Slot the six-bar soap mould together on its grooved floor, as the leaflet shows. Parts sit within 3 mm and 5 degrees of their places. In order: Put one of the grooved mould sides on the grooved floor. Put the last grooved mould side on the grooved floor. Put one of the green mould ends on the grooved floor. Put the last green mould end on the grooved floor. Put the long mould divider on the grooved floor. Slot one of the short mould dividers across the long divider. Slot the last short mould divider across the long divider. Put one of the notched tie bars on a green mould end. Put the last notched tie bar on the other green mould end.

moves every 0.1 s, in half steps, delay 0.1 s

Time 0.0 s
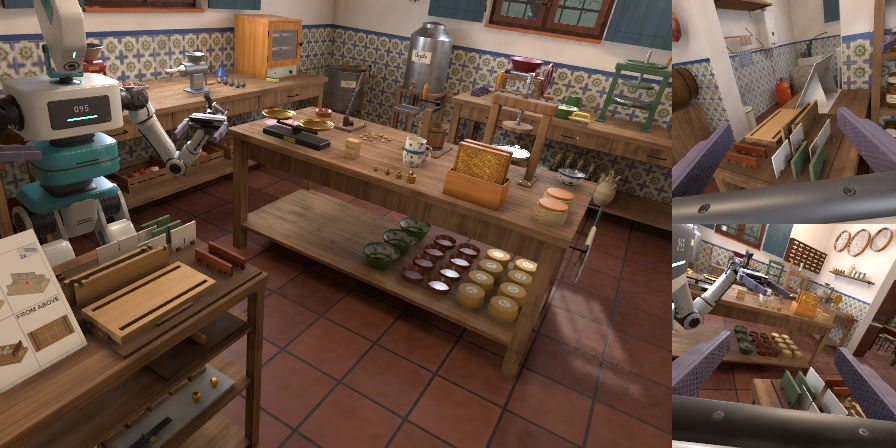C528 R294638583584507554554481418128e210690586 L389640653492509401400502509128e351694725

hold
R500494500 L500494500
R500480500e500482498 L500480500e502482500
R500464500e500464500 L500464500e500464500
R500456500e500456500 L500454500e500456500
R500456500e500456498 L500456500e502456500
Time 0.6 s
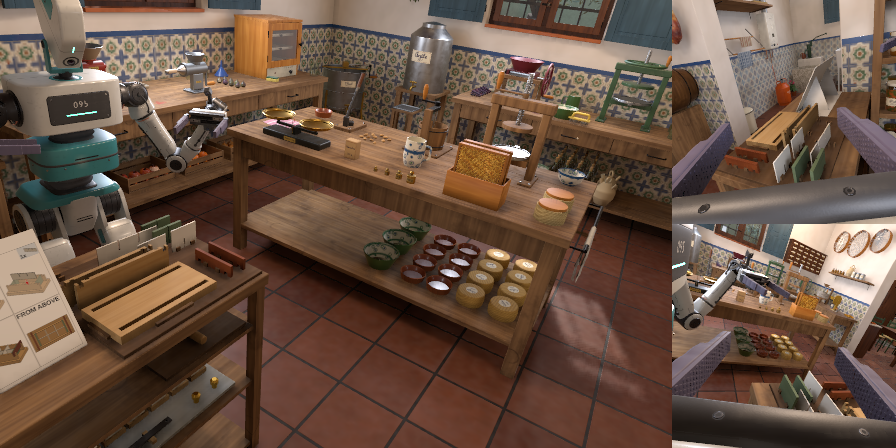C528 R294630583584507554554481418128e210684585 L389633653492509401400502509128e352688725

R500462500e500460502 L500462500e498460500
R500476500e500472508 L500476500e492472499
hold
hold
hold
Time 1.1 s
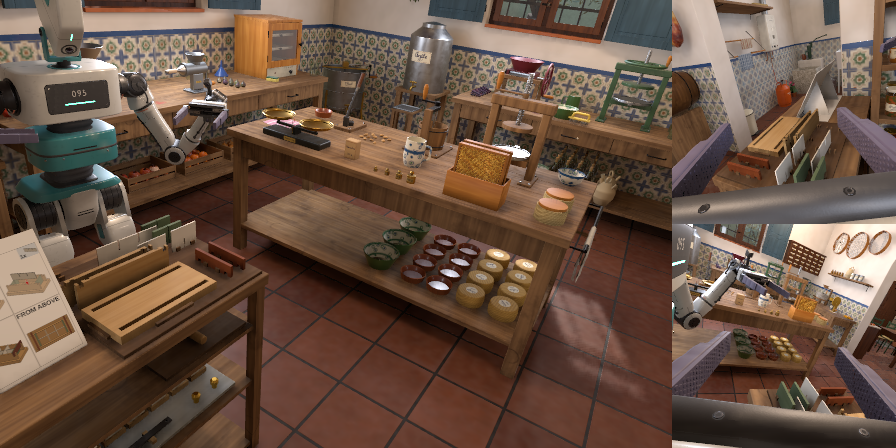C528 R294625583584507554554481418128e210678586 L389628653492509401400502509128e351682725

hold
hold
R543500496500506502460 L500500500
R587504492501512504460
R608508490501514504460
R610512486501516506500
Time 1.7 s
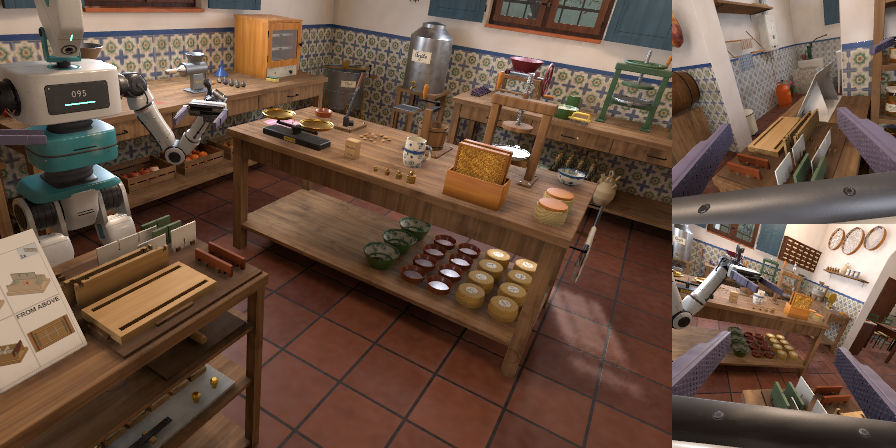C528 R307626582586508549550482415120e214677581 L389627653492509401400502508128e351682725

R611516484500520510460
R609520482500520512460
R610524480497520514476e553484457
R608530476497522516500e564486461
R605536473498524520500e570482464
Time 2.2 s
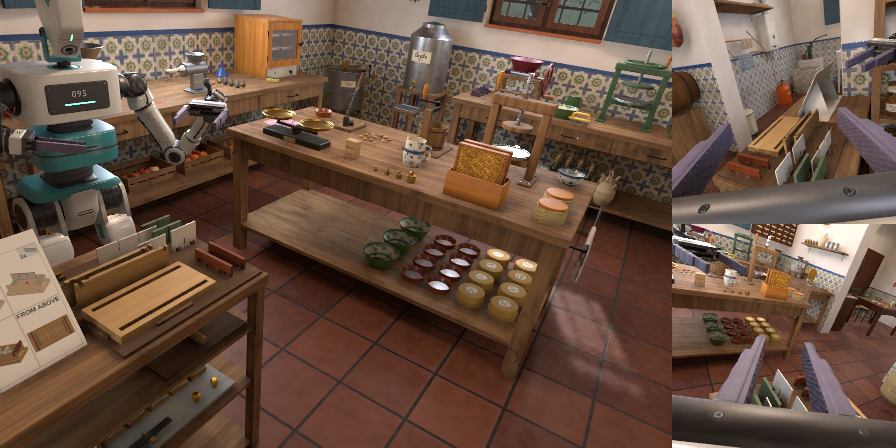C528 R337631578592519535538486408045e227673570 L389627653492509401400502508128e351682725

R599542470499524524500e573480467
R586548467499524528500e575478471
R571552469498524530500
R551552469500524533500
R534552472500522533500
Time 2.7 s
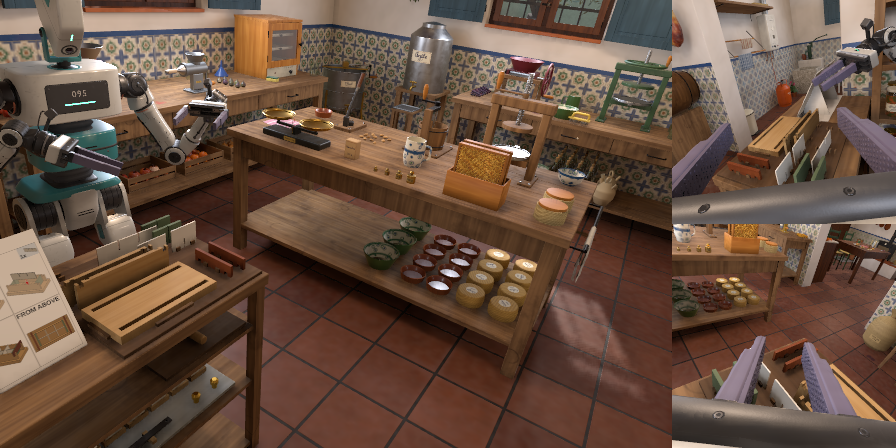C528 R360643570590541515520492402045e246666562 L389627653492509401400502508128e351682725

R517552473500520535500
R502550476502520535500
R488546479502518535500
R475542483502516535500
R464540487504514535500
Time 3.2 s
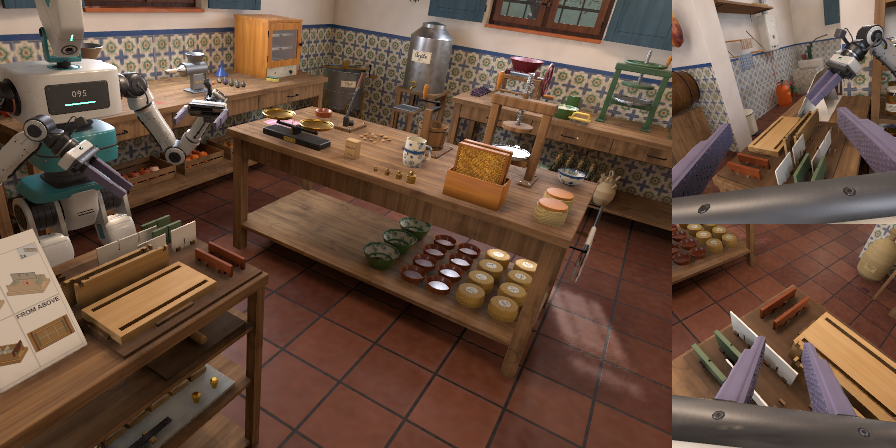C528 R361657563573568501504497400045e256660559 L389627653492509401400502509128e351682725

R453538491506514536500
R446532494504512533500
R446524496502508531500
R466514498503504519500
R488506500
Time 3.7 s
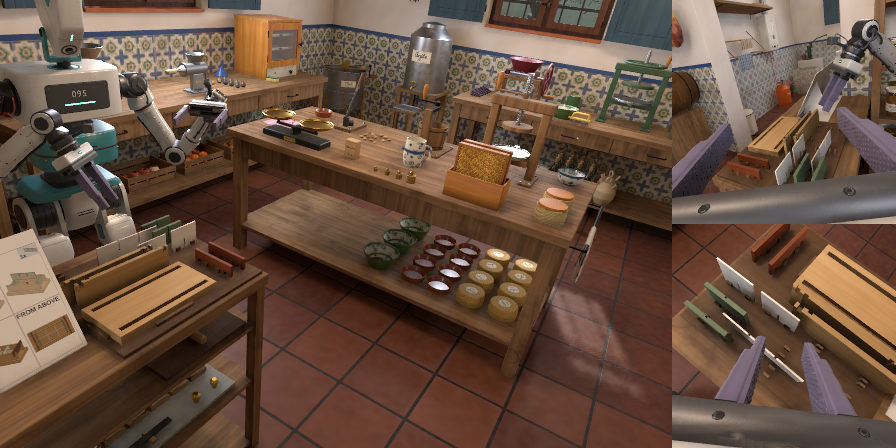C528 R348665561550587497494500400045e258655556 L389627653492509401400502509128e351682725

hold
R500500500500500502500
hold
hold
hold
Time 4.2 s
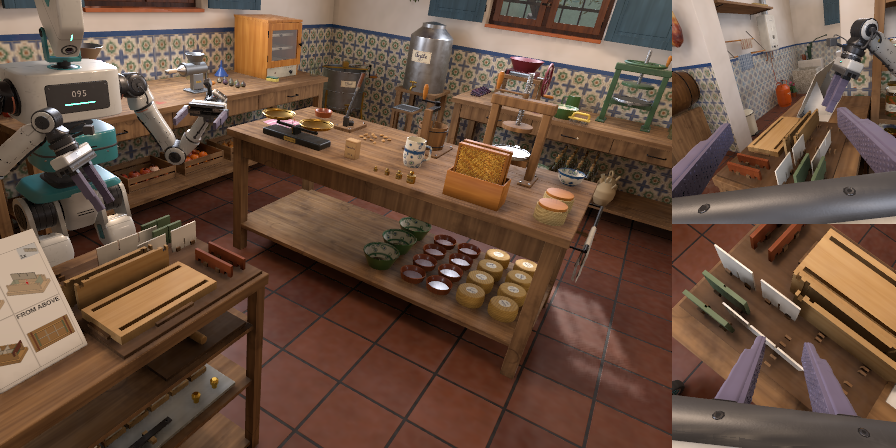C528 R348666561548588497494500400045e258655556 L389627653492509401400502509128e351682725

B500500503
B500500509
B500500516
B500500523
R502500502 L500500502 B500500529
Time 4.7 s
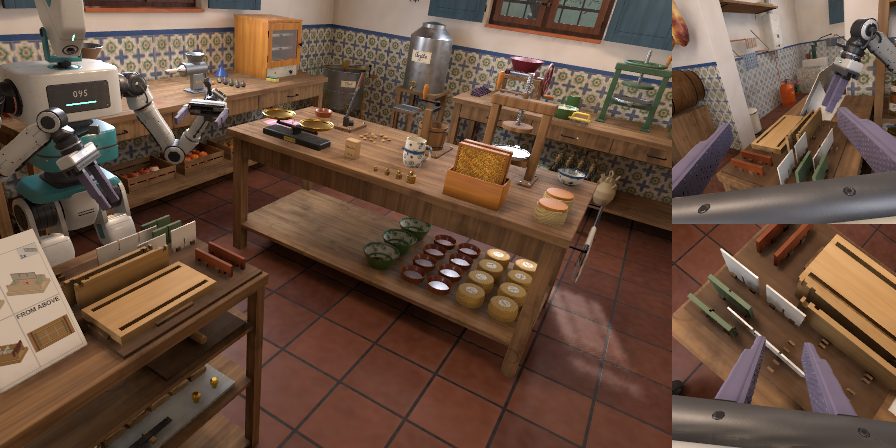C528 R353666565548588499498500400045e263655556 L390627658496509401400502504128e348682728

B501500534
B501500540
B501500546
B500500552
R502498500 L500500502 B500500557
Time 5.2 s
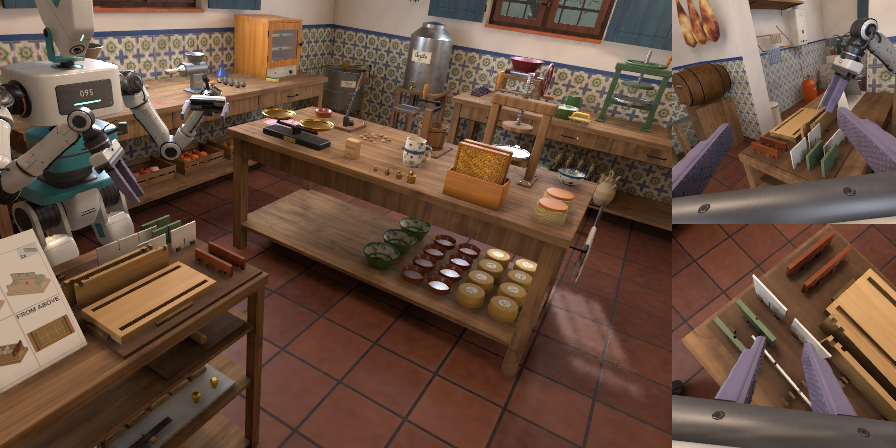C528 R369666580548588507514500401045e283655556 L391627678512509401401502488128e339682741

B501500562
B501500566
L502500500 B501500569
R500500502 B501500573
B501500576
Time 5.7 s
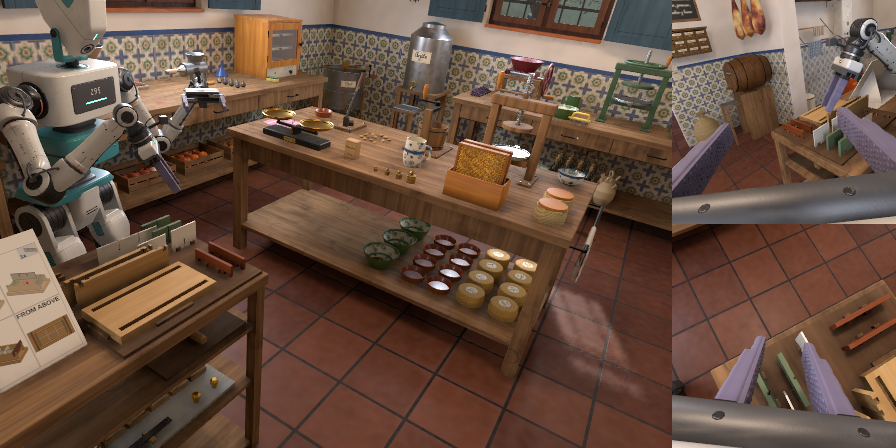C528 R390666609544588519539500408045e313655564 L386627709537509408407502463128e320682756

B500500579
B500500581
B501500582
B501500583
R500500500 L500500500 B501500584
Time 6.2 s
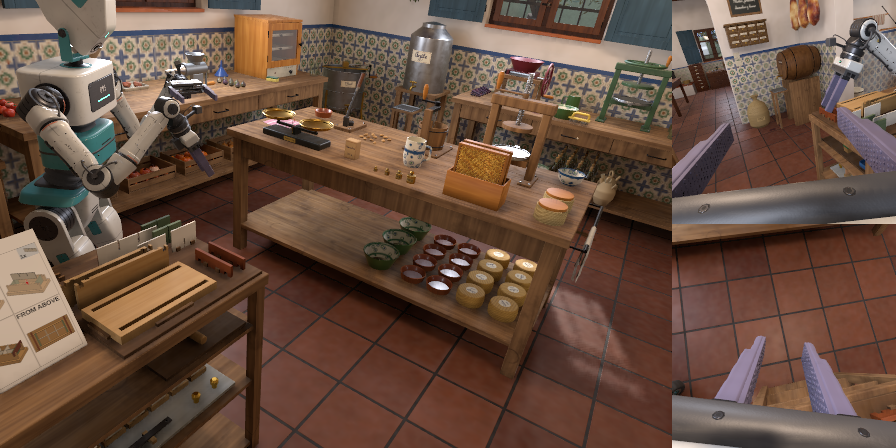C528 R405666649536588531565500424045e344655583 L370627744563509423423502436128e292682768

B501500585
B501500584
B501500583
B501500581
B501500579
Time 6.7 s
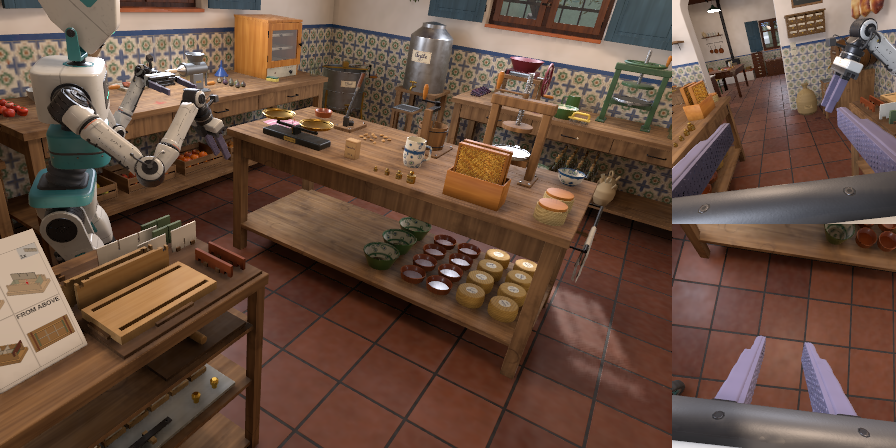C528 R406666693525588541586500449045e369655611 L343627772584509447447502415128e261682771

B501500577
B501500574
B501500571
B501500567
B501501562
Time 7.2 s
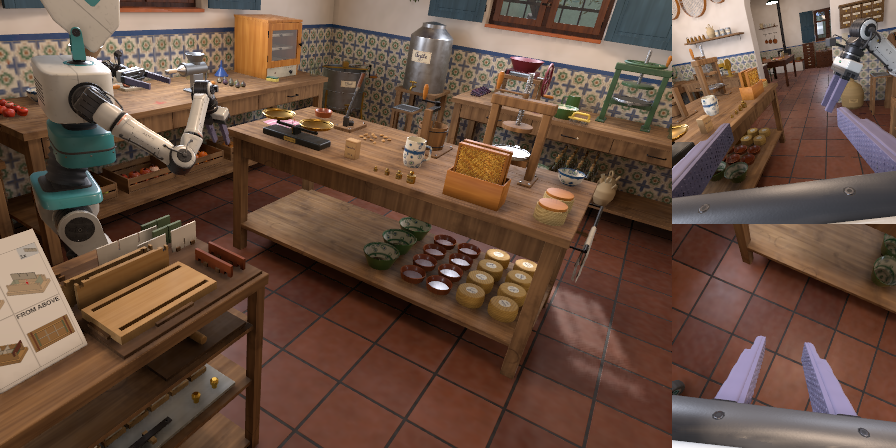C528 R395666730513588546597500474045e383655642 L313627789596509472472502404128e235682765

R500500498 B500501557
L502500500 B500500553
L502500498 B500500548
B501500542
B501500536
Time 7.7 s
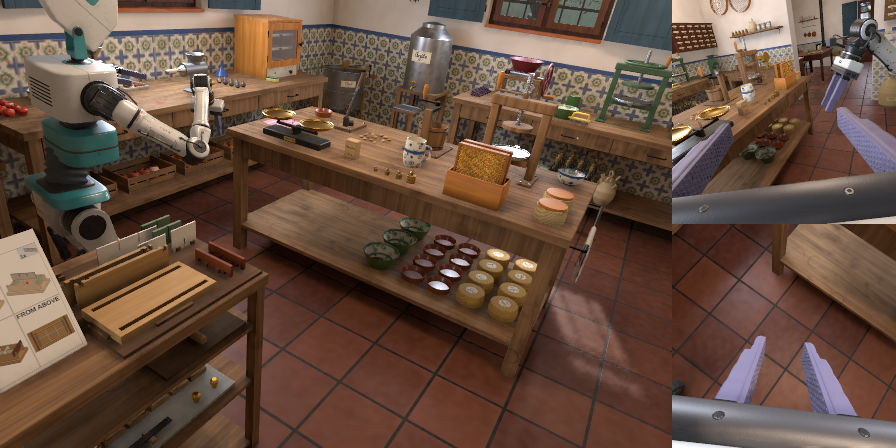C528 R382666754503588548600500493045e387655664 L290627795599509491491502400128e218682757

B500500531
R502500498 B500500524
B500500517
R502500498 L504500501 B500500511
hold
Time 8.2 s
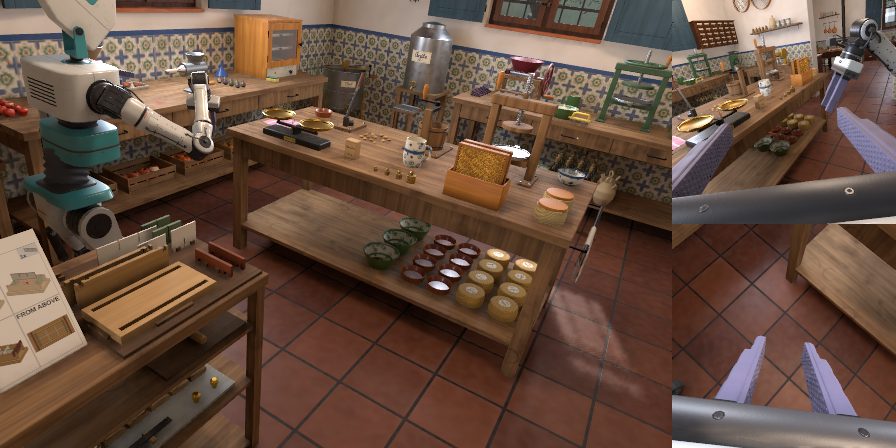C528 R375666763499588548600500502045e387655674 L280627796600509500500502400128e211682752

B502500498
B507500491
B512500484
B518499477
B523499470
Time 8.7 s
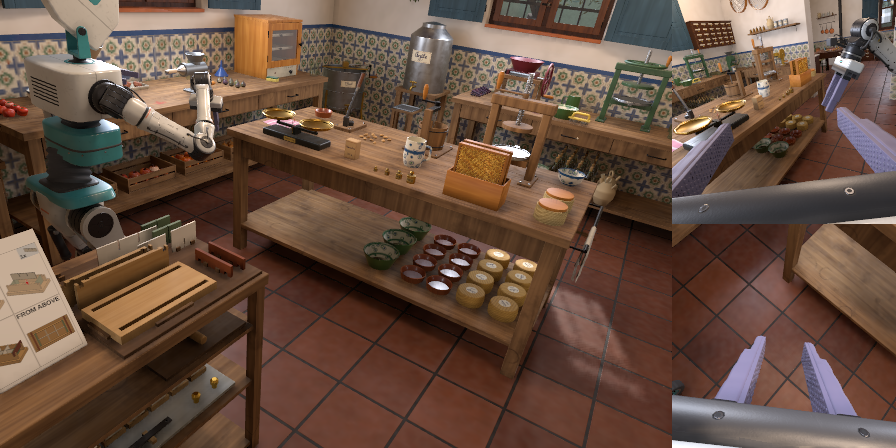C528 R381665762501588548600500497045e390655673 L288627800599509496495502400128e218682759

R502502498 B527499464
B531499458
B536499452
R502500500 L502500498 B540498446
B544497441
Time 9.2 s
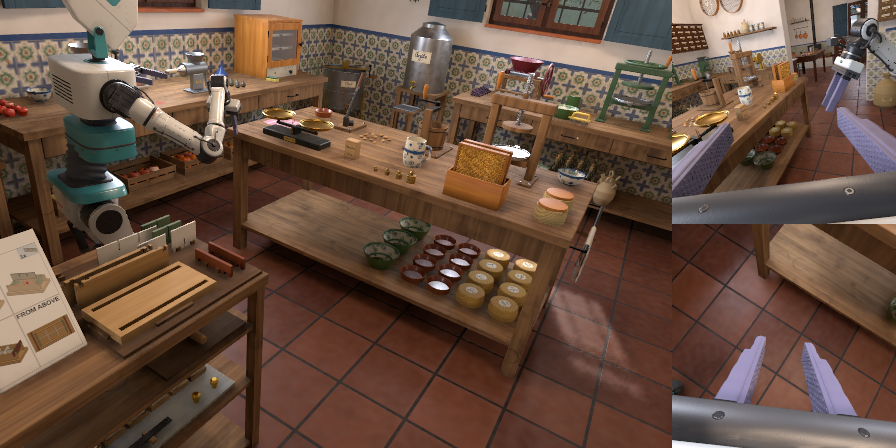C528 R406666756510588547598500481045e400655666 L321627809597509479479502402128e244682780

B548497437
L502500500 B551497432
B553497428
R500500498 B556496425
B558496422
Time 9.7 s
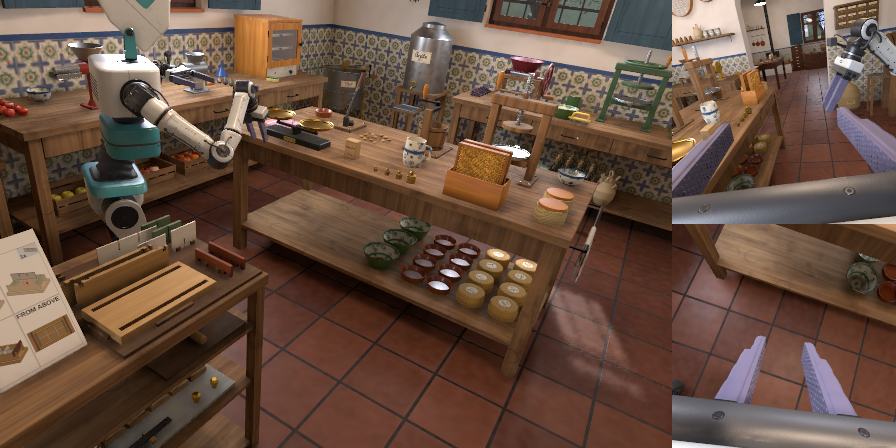C528 R442665738522588543590500456045e413655653 L374627812588509454454502411128e292682804

L502500498 B560495420
B561495418
B562495417
B562495416
B562495416
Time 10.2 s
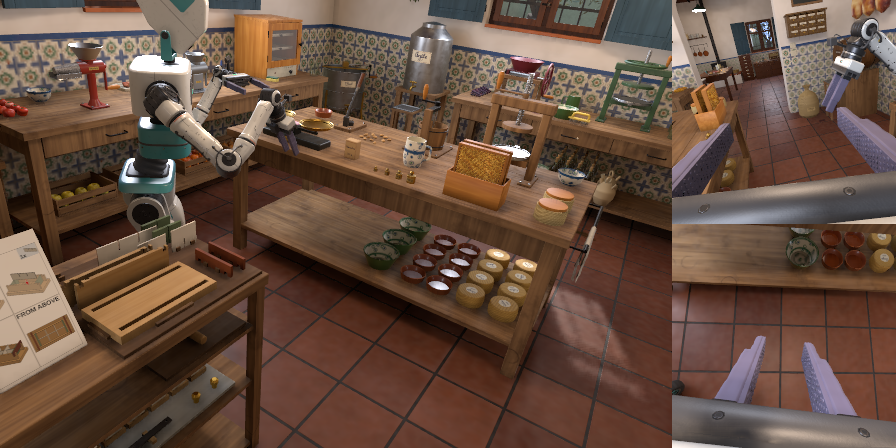C528 R477665705534588535572500430045e422655634 L435627797570509429428502430128e355682815

B562495417
L500500500500500500500 B561496418
L500500500 B559496420
B558496422
B556496425
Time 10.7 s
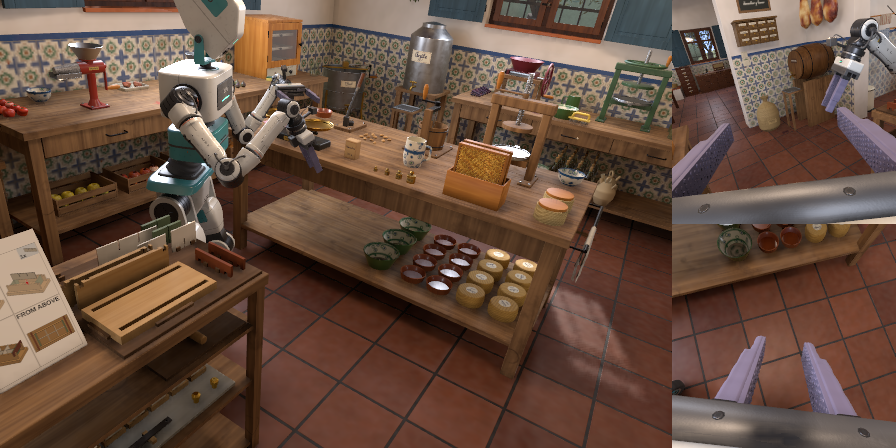C528 R500665665543588523547500412045e426655613 L487627764544509411410502456128e417682806

B553496428
R500500500 B550497432
B547497437
B544498441
B540498446
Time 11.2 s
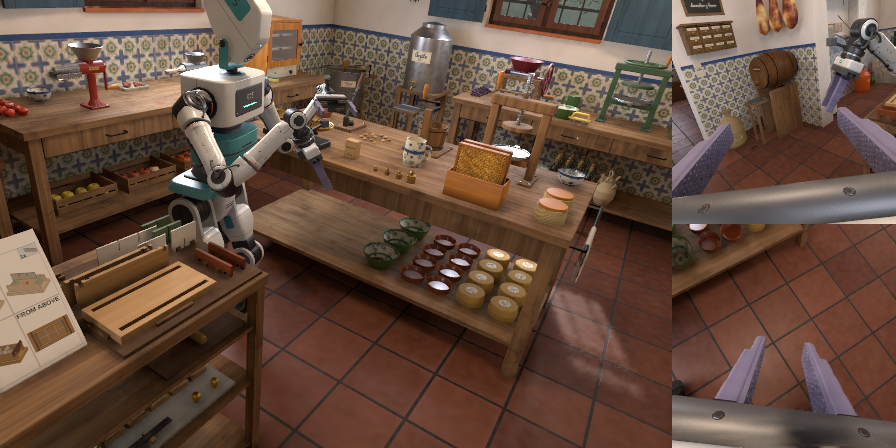C528 R508666627547588511523500403045e424655596 L522627726520509403402502480128e464682785

L498500502 B536498452
B531499458
B527499464
R500500502 B522500471
L500498502 B517500478
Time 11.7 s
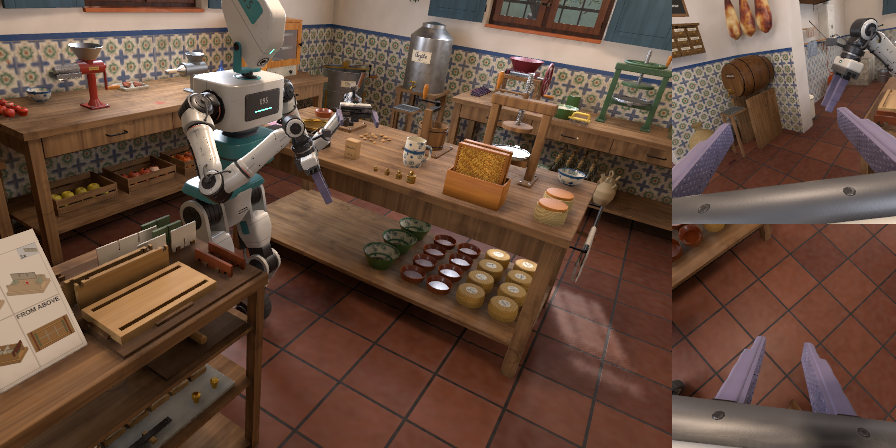C528 R509666604548588504508500400045e421655586 L537628700505509401400502495128e489682766

R502500502 B512500484
R502498502 L499498504 B507500491
hold
hold
hold
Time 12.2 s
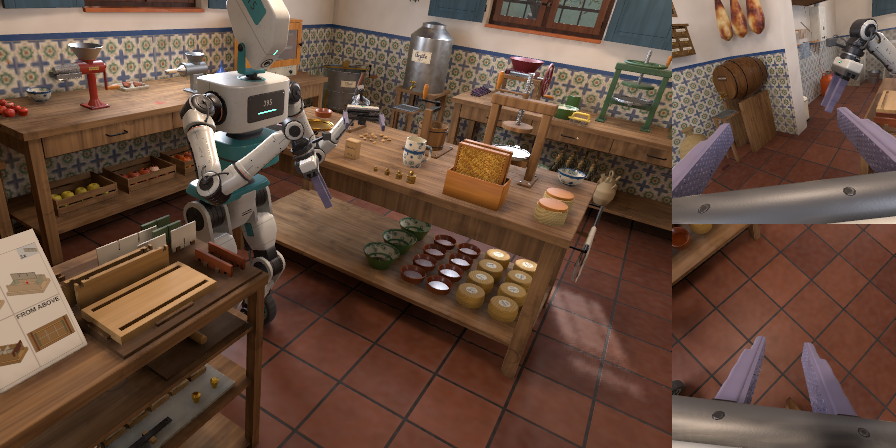C528 R509666599548588502505500400045e420655584 L540627695502509400400502498128e494682762

R500500500
hold
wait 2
B502500500
B508500500
B515500499
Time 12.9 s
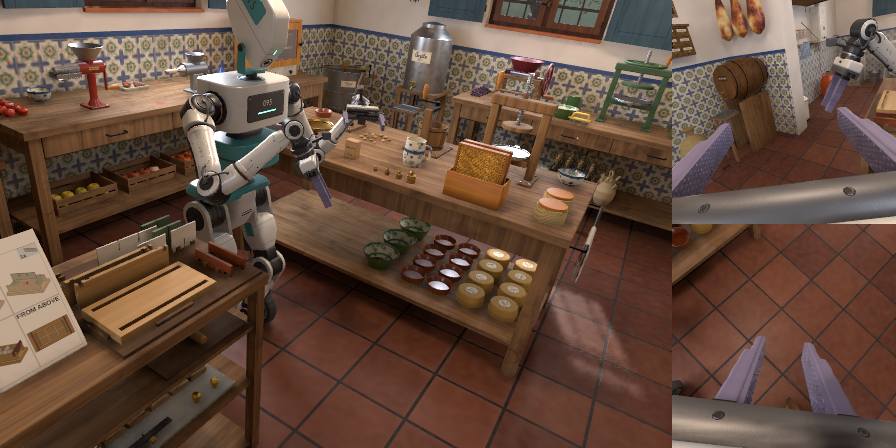C528 R509665599548588502505500400045e421655583 L540627695502509400400502498128e495682762

B522500499
B529500499
B535500499
B541500498
B546500498
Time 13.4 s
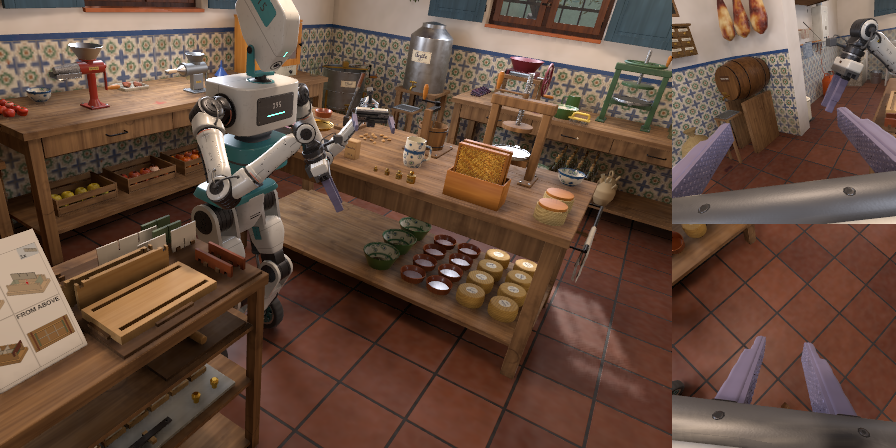C528 R521665591548588502504500400045e435655574 L552627686502509400400502498128e509682752

B551500498
B556500498
B560500498
B563500498
B566500498
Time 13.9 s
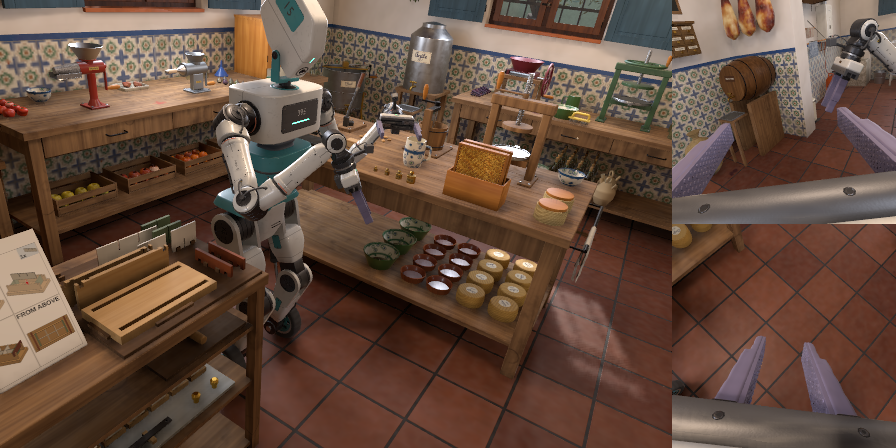C528 R545666573548588502504500400045e460655557 L578627668501509400400502499128e535682734

B569500497
B571499497
B572499497
B572500497
B572500497
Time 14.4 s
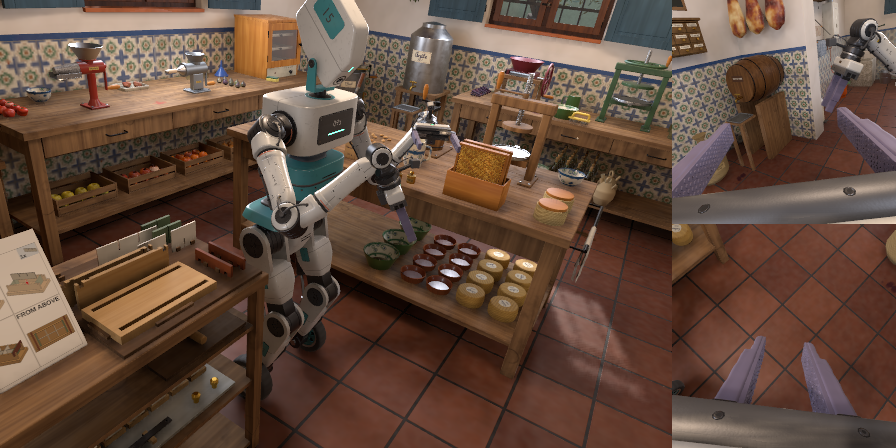C528 R576666550548588501502500400045e490655535 L609627645500509400400502500128e568682711

B571500498
B569500498
B567500497
B565500497
B562500498
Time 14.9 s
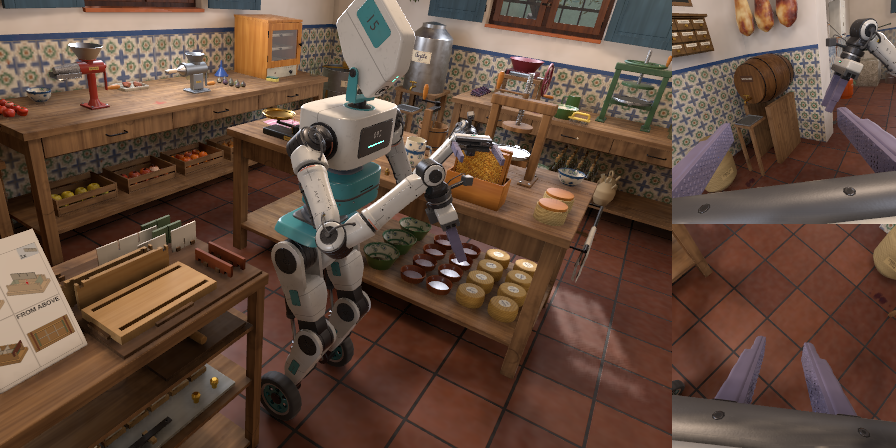C528 R606666528548588501501500400045e520655513 L641627622499509400400502501128e600682689

B558500498
B553500498
B548500498
B543500498
B537500499
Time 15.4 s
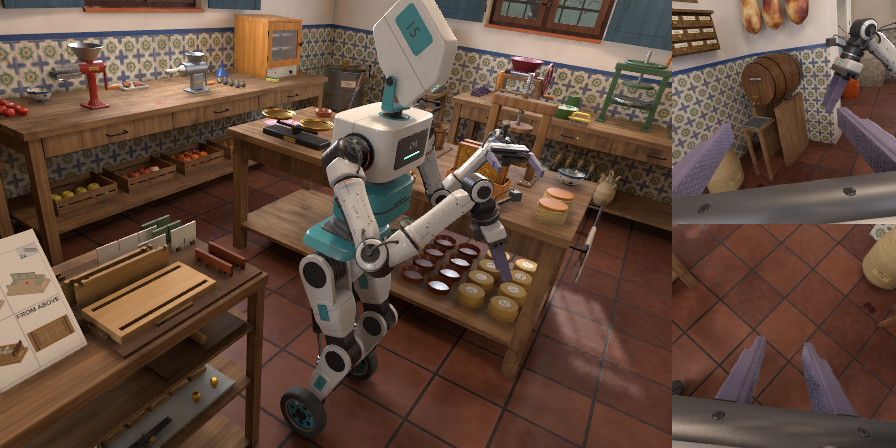C528 R630666510548588500501500400045e543655497 L665627604498509400400502502128e623682672

B531500499
B525500499
B518500499
B511500500
B505500500
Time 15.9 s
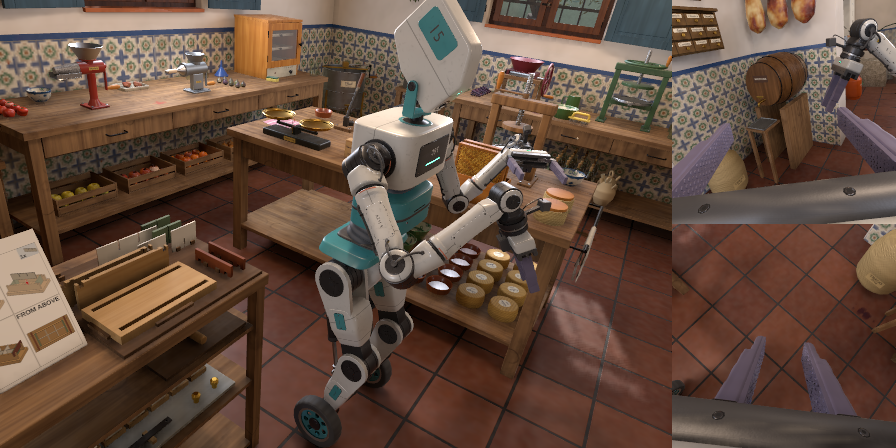C528 R641666501548588500500500400045e552655490 L676627595498509400400502502128e634682665

B502500498
B502500493
B504500488
B507500483
B509499478
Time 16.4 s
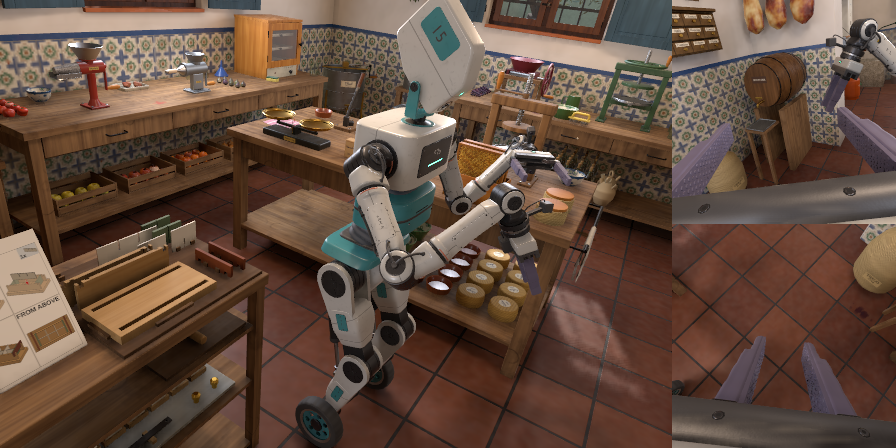C528 R640665498548588499498500400045e550655489 L677627591496509401400502505128e637682661

L500500498 B511499472
R498500498 B512500467
B514500463
B516499459
B518499454
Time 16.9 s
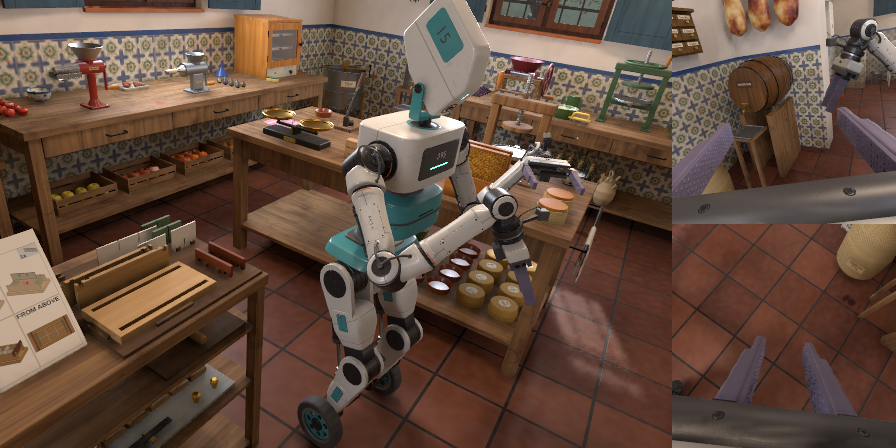C528 R631665484548588493486500401045e540655485 L680627572484509402401502517128e649682645

B519499449
B520499445
R498500500 B521499442
L498500498 B523499438
B525499435
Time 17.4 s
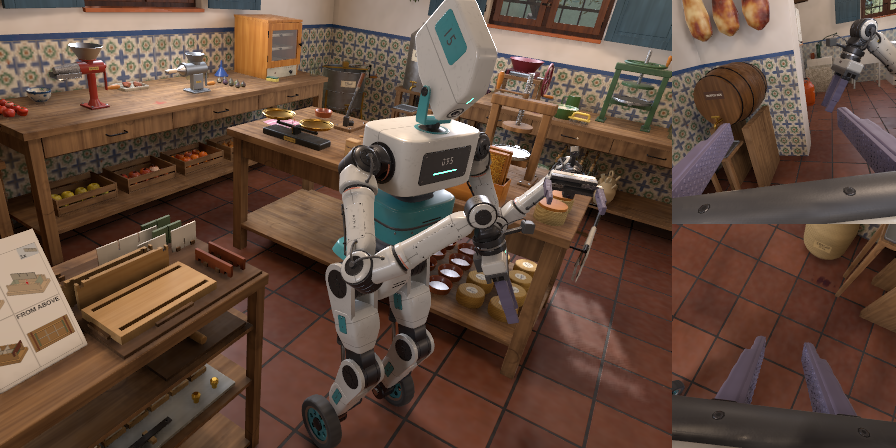C528 R612665464545588483466500406045e523655484 L678627540464509407407502537128e663682616

B526498431
B527498428
B528498425
B529498423
B530498421
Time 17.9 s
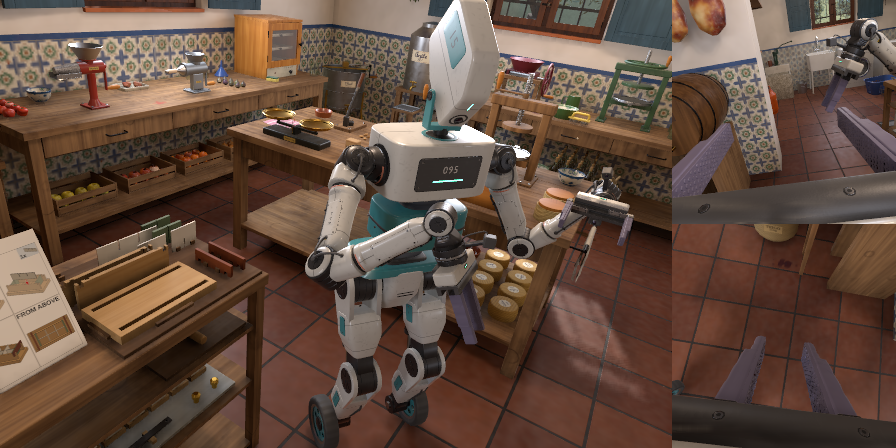C528 R582665443539588472442500419045e501655487 L665627498440509421420502560128e672682575

B530498419
B531498417
B531497416
B532497416
B532497415
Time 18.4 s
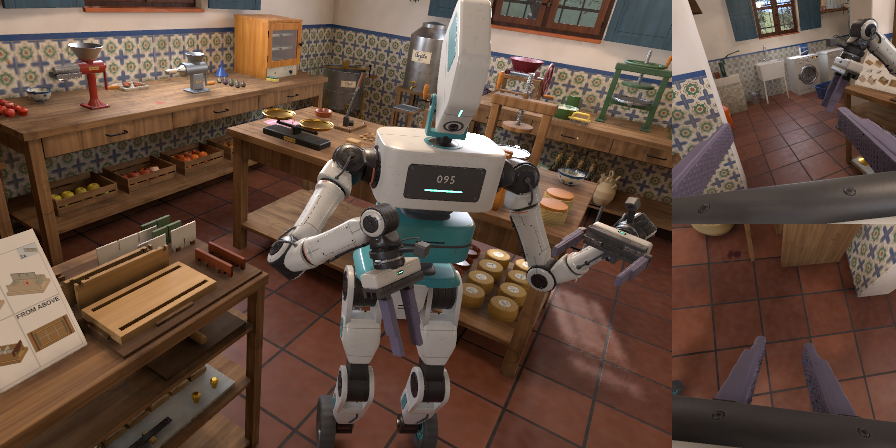C528 R541665430529588461419500441045e478655497 L638627457418509443443502582128e668682528

L500500500500500500500 B532498414
B532498414
B532498415
B531497415
B531497416
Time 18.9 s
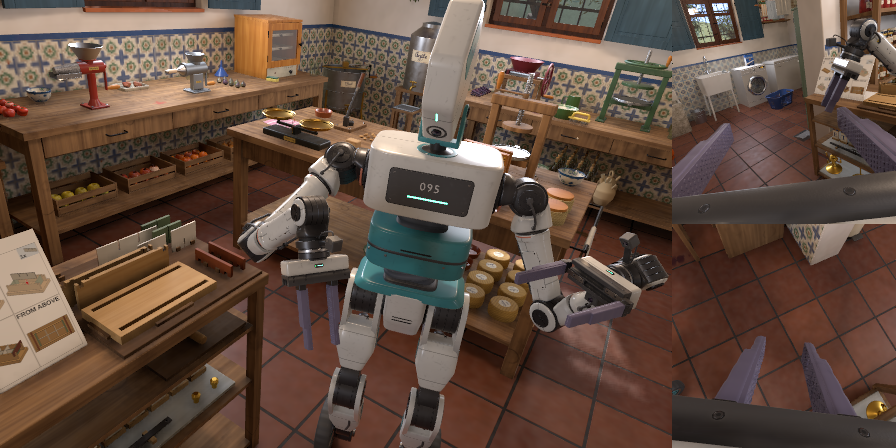C528 R498665431515588454405500470045e459655515 L598627425404509473473502596128e649682483

B531498417
B531498419
B530498421
B529498423
B527498426
